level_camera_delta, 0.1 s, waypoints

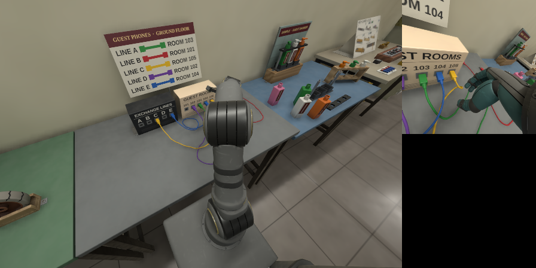R 95 476 624, -27 96 12, 42 0 91, 29, tips 13 19 104, 17 60 105, 3 60 105. Base. Camera 580, 0 75 66, 100 0 0

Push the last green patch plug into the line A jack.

R504500481500473500501t501499500i500500500m500500500 B500500500
